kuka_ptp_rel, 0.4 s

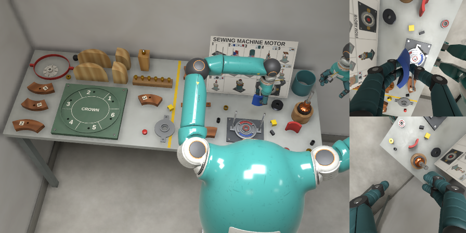R joints 106 87 -72 100 108 -99 -6, 458 -336 307, 0 0 -100, 71 71 0, 72, tips 0 -49 146, 12 41 147, -12 39 147. L joints 118 33 -83 93 -76 83 -86, 430 -47 221, 3 0 -100, -98 -18 -3, 6, tips 0 10 145, 12 -13 146, -12 -13 147. Torso joints 457. Base. Camera -586 227 1668, 52 6 -85, 10 -100 -1

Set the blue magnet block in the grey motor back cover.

R: PTP_REL {A1 0.07, A2 0.00, A3 0.02, A4 -0.05, A5 0.01, A6 -0.04, A7 -0.02}
R: GRIP(41.9)
R: SET_thumb({thumb_x 0.0, thumb_y 12.8, thumb_z 0.1})
R: SET_index({index_x 0.0, index_y -14.4, index_z 0.1})
R: SET_middle({middle_x 0.0, middle_y -6.8, middle_z 0.1})
L: PTP_REL {A1 0.45, A2 5.98, A3 0.69, A4 18.38, A5 -1.13, A6 -2.51, A7 5.99}
L: GRIP(0.0)
